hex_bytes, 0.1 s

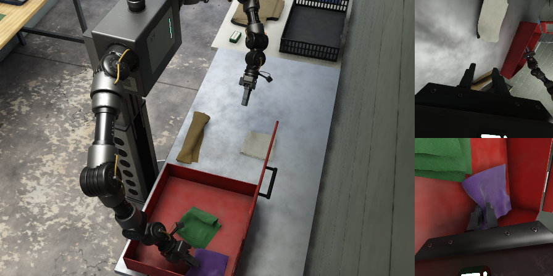R -85 1516 656, 67 71 -23, 67 -71 -23, 11. L 136 1427 1389, -24 66 -71, -22 -75 -63, 37. Base. Camera 1545, -2 77 64, 100 3 0

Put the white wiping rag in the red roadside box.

800800800800800800D0F800800800800800800A9A800800800
